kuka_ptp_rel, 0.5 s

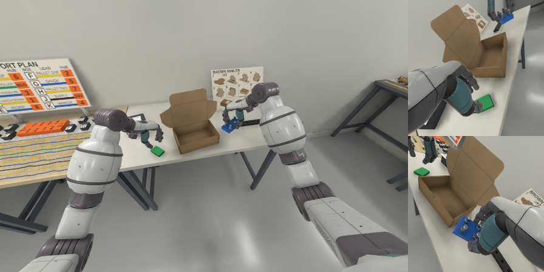R joints 51 27 -11 101 47 -90 -16, 750 -240 987, 0 -1 -100, 80 60 0, 50, tips 22 22 153, 30 92 154, 5 93 154. L joints 43 24 -11 110 44 -90 -13, 691 191 948, 0 -1 -100, -79 62 0, 35, tips 21 -30 153, 30 -86 155, 6 -86 155. Torso joints 509. Base. Head -7 45. Camera 177 -10 1482, 70 -9 -71, -12 -99 0

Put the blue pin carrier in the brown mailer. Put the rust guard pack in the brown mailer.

R: PTP_REL {A1 4.27, A2 -1.55, A3 -4.37, A4 -5.19, A5 9.64, A6 -2.30, A7 -14.62}
R: GRIP(35.6)
L: PTP_REL {A1 -0.61, A2 0.25, A3 -0.25, A4 -1.65, A5 0.87, A6 1.59, A7 -2.35}
L: GRIP(41.9)
L: SET_thumb({thumb_x 0.8, thumb_y 2.8, thumb_z 0.0})
L: SET_index({index_x 0.0, index_y -2.9, index_z 0.0})
L: SET_middle({middle_x 0.0, middle_y -2.8, middle_z 0.0})
